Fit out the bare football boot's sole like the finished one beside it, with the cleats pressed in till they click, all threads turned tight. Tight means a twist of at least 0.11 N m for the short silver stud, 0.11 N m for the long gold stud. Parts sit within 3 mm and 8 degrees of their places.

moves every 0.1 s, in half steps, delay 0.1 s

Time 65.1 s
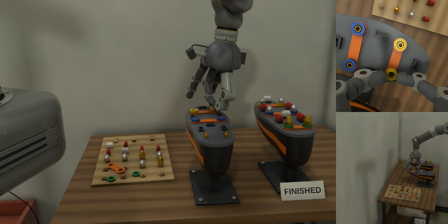C518 R530566465485599499472497596014t500479658i530611667m500517660r470611667e499447392

hold
hold
Rt500502499m500498499
Rt500501500m500499500
Rt500499500m500501500
Rt500497500m500502500
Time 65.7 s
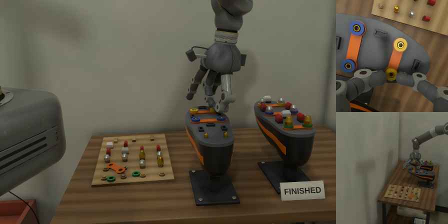C518 R530567465485599499472496596014t500479658i530611667m500517660r470611667e499447392

Rt500496500m500504500
Rt500497500i500506496m500504500r500505496
Rt500499500i500510493r500509493
Ri500511492r500511492
R500498500t500497500i500508494m500504500r500508494
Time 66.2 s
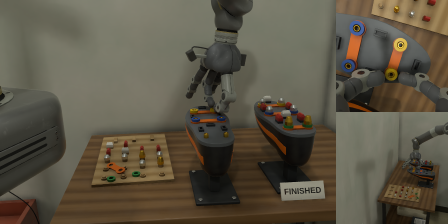C518 R530566465485599499472496596022t500476658i530621660m500521660r470621660e499447392

R500482500t500489501m500512499r500505496
R496464498500496500500t500485505i500502498m500519509
R475460493500482500500t500481514m500521517
R448466491500462504500t500482516i500501499
R415480484500436507500t500488512i500503497m500508508
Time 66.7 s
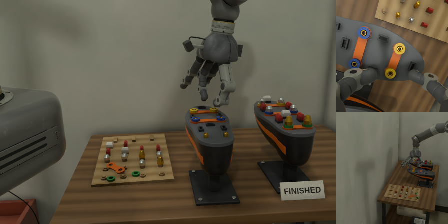C518 R524559464484599497458496591065t500456670i530622660m500545675r470624657e496441390

R390492478501416509500
R378502476499408510500m500501501
R380512477494408510500i500504496
R384532479493406511500t500501499
R387552480492406509500
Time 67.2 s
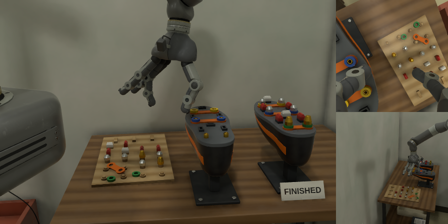C518 R493561457484597481404490528074t500450676i530622659m500548678r470624657e490437392

R389562479491408508500e478530550
R390562481490408506500e470532556
R390562481489408504500
R390562481489410502500
R398558480490416499500
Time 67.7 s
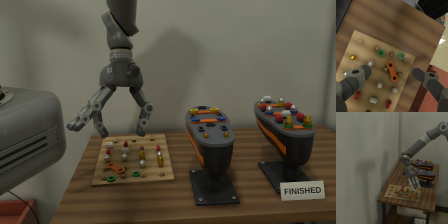C518 R462578451505594465419484444074t500450676i530622659m500548678r470624657e479445407

R416550482491430501500
R449542488496458500500
R481536495499484498500
R497520499
R500506500
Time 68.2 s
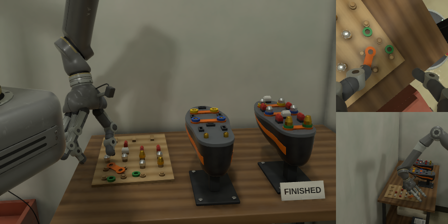C518 R450589449519592465443481420074t500450676i530622659m500548678r470624657e469451416

hold
hold
R499514503499500503500
R499528503
R500528500499502503500
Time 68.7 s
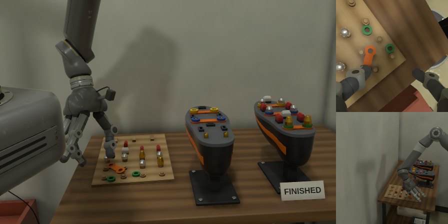C518 R450592449518592465443480420074t500450676i530622659m500548678r470624657e470453417

R500520500
R502514499
R500512500
hold
R500504500500502500500
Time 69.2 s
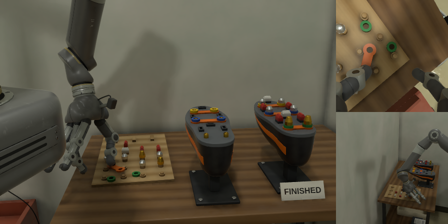C518 R450596449517592465443480421074t500451676i530622659m500548678r470624657e470456419

R500502507500514500500
R496502514500526500500
R497502518498532501500
R497502518498534501500t500498501
R498502520498534501500e519520501
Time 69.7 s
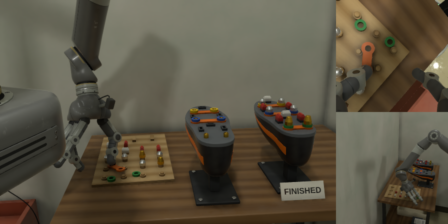C518 R449596453509592462426480436072t500452675i530622659m500548678r470624657e472459419

R498502520500532500500e519520501
R498502520500530500500
R499502522501530502500t500495500
R499502522501528502500
R501502522501526502500
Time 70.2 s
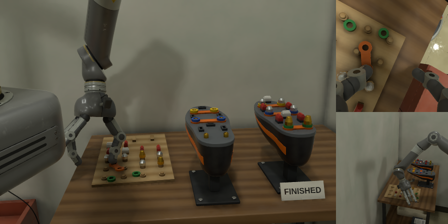C518 R448596459497592461409481462073t500451676i530622659m500548678r470624657e475463420

R500502521499526503500t500496500
R501502518499522503500
R503502512501512502500
hold
Rt500496501
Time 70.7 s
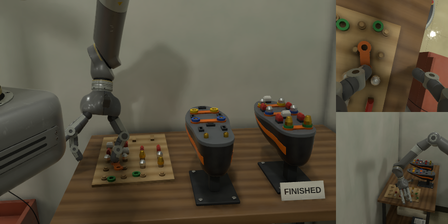C518 R448596462491592462405480475074t500450676i530622659m500548678r470624657e477465420

R500502500
R500500500t500502496i500503498m500496496
R500486500t500509489m500488484
R503470498t500512485m500487483
R518464494509500499500t500513486m500489488
R534470492521498497500t500509490m500490495
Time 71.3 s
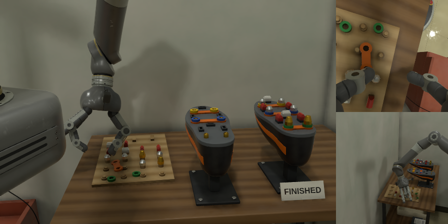C518 R450591461491593464405481474048t500462663i530624657m500533661r470624657e478460417

R555486487532496495500t500506495m500490499
R563504482536494495500t500503498m500495500
R543518487526496497500t500502500m500495500
R516524495t500505502m500495500
R500518500502500499500t500507501
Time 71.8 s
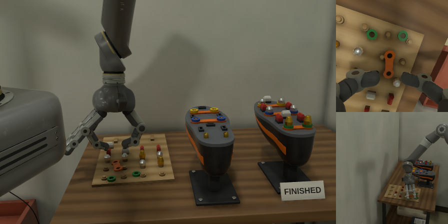C518 R461593459495599487406491468028t500471658i530625657m500522660r470624657e485449407

R500506500t500505501
Rt500504500
Rt500503500
Rt500500499i500499501m500498499
Rt500502500i500501500m500501500
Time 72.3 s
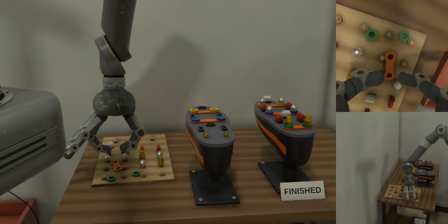C518 R461593459496599487406492468021t500475658i530624657m500520660r470624657e485450407

R500502500502500499500t500501499i500498501m500498499r500499500
R499508503508502493500t500502500i500499500m500501500r500500499
R499516505516502488500i500501499r500501499
R497528502516500491500
R498540501510500494500i500505496
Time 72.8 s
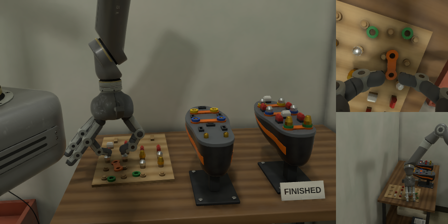C518 R461597460501600496405500468020t500477658i530622659m500520660r470625656e480448409

R501538502507502496500i500503497
R500528500
R499514498
hold
hold
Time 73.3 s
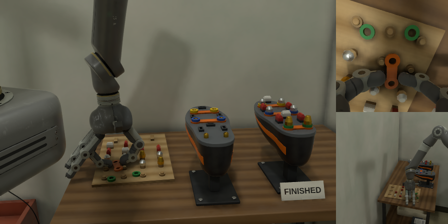C518 R461603460503600498405503469020t500477658i530625657m500521660r470625657e478451412

Rt500504500m500496500
Rt500505500
Rm500495500
Rt500504500m500495500
Rt500503500m500495500
Rt500499500m500499500
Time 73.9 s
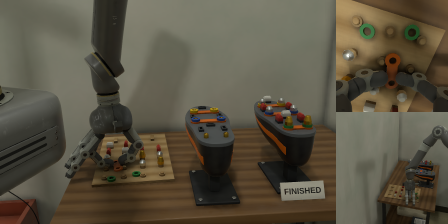C518 R461603460503600499405503469011t500482658i530625657m500516661r470625657e478450412

Rt500500499i500496504m500497498r500496503
Ri500493506r500494506
Rt500502499i500493506m500496498r500493506
Ri500495504r500492506
Ri500495504m500497499
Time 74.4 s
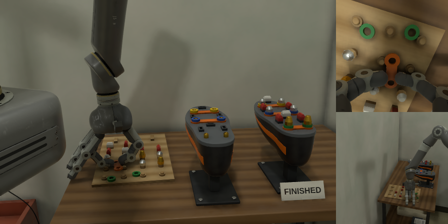C518 R461603460503600499405503469011t500481658i530619662m500515660r470618662e478451412

Ri500495504r500495503
Rr500496502
R500496500
R500482500
R503462498500502500500
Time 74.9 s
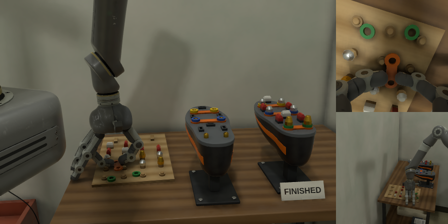C518 R461603460503600498405503469010t500481658i530613666m500515660r470610667e478449411

R517446490498514501500
R536436479499530503500
R559428466499552505500
R577424453500568507500
R586420448502574508500
